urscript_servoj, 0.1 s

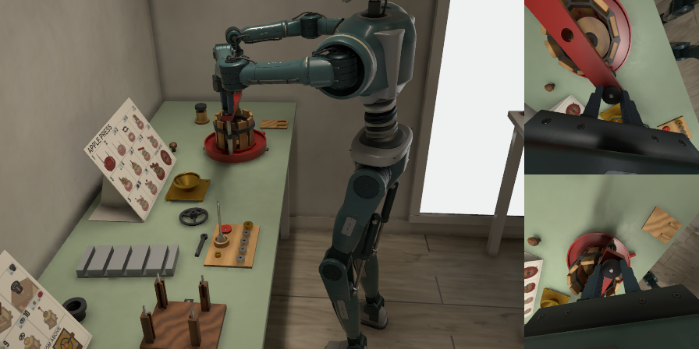R joints 83 17 -88 51 -94 86 62, 608 -148 224, -1 1 -100, -47 -88 -1, 30. L joints 84 15 -91 71 -95 86 -61, 534 54 226, -1 -1 -100, -89 46 0, 31. Torso joints 496. Base. Camera -395 1560 973, 40 -76 -51, -89 -45 -4
servoj([1.4487, 0.2953, -1.5314, 0.8834, -1.6470, 1.4995, 1.0805]) # right
rq_move(185) # right
servoj([1.4615, 0.2699, -1.5822, 1.2478, -1.6497, 1.4974, -1.0691]) # left
rq_move(183) # left
set_torso([0.496])
set_base([0.000, 0.000, 0.0000])

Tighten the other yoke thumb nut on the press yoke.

servoj([1.4466, 0.2910, -1.5254, 0.8716, -1.6591, 1.5104, 1.6054]) # right
rq_move(255) # right
servoj([1.4675, 0.2688, -1.5952, 1.2440, -1.6433, 1.4952, -1.5942]) # left
rq_move(255) # left
set_base([0.000, 0.000, 0.0002])
